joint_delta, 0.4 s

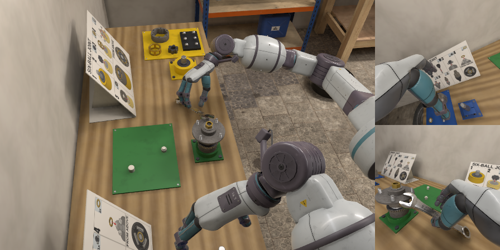R joints -10 65 62 96 118 -63 -22, 539 -684 901, 21 47 -85, 96 8 28, 36, tips 21 29 153, 30 86 155, 6 86 155. L joints 149 25 -79 103 79 -98 76, 705 -56 1178, 0 0 -100, -100 0 0, 119, tips 21 14 152, 30 -130 154, 6 -130 154. Torso joints 281. Base. Camera 857 223 1876, -20 -62 -76, -96 30 1

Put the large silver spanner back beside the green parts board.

R503495480509496518496501t500500500i500500500m500500500 B500500500
